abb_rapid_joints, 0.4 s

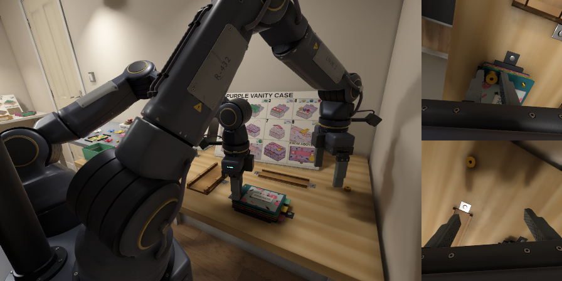R joints -2 39 -35 78 4 60 33, 512 -410 84, 0 0 -100, -87 -50 0, 100. L joints -28 74 45 77 -59 73 -171, 364 -208 44, 0 0 -100, 98 21 0, 24. Torso joints 466. Base. Camera -58 -430 369, 77 54 -33, 55 -83 -7
T_ROB_R: MoveAbsJ [-1.8,38.5,-35.5,78.5,3.8,59.5,32.8], vmax, fine, tool0;
T_ROB_R: g_MoveTo 100.4;
T_ROB_L: MoveAbsJ [-28.0,73.7,44.7,76.6,-58.8,73.4,-170.6], vmax, fine, tool0;
T_ROB_L: g_MoveTo 23.7;
Set_torso [465.8];
Set_base [0.0,0.0,0.0];

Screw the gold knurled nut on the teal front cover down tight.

T_ROB_R: MoveAbsJ [-1.9,38.5,-35.5,78.5,3.8,59.6,32.8], vmax, fine, tool0;
T_ROB_L: MoveAbsJ [-28.4,73.5,44.0,76.3,-58.0,73.2,-164.2], vmax, fine, tool0;
T_ROB_L: g_MoveTo 31.8;
